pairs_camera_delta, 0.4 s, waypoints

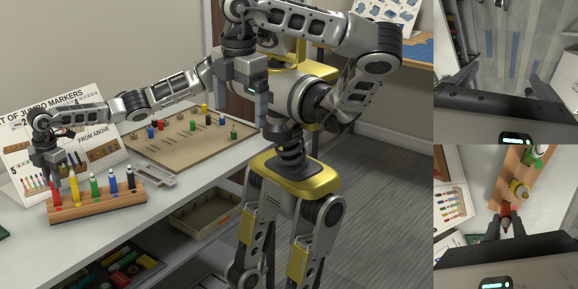R -490 115 1554, 3 88 46, 85 22 -47, 24. L 45 -64 1006, 4 88 47, 61 35 -71, 110. Base. Camera 935, -4 -88 -47

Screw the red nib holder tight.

R: position x=+0 y=+0 z=+0 rotation rx=-0.1 ry=-0.4 rz=-0.7 grip=+16 | L: position x=+0 y=+0 z=+0 | base forward=+0 left=+0 turn_left=+0.0
